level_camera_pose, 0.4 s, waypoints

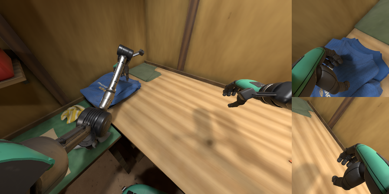R 340 300 299, 4 96 29, 12 -29 95, 38, tips 15 20 124, 21 73 125, 4 73 125, -13 74 122, -28 76 110. L -157 338 582, -4 100 5, 57 6 -82, 50, tips 15 -15 125, 21 -79 125, 4 -80 125, -12 -80 122, -28 -82 110. Base. Head 17 34. Camera 1283, -3 67 74, 100 4 0
R585575325504596529512471595038t500500500i500500500m500500500r500500500l500500500 L461584395496600505557506418050t500500500i500500500m500500500r500500500l500500500 B500500500 E500500

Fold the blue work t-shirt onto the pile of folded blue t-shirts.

L463585396496600504558506419050l500499500
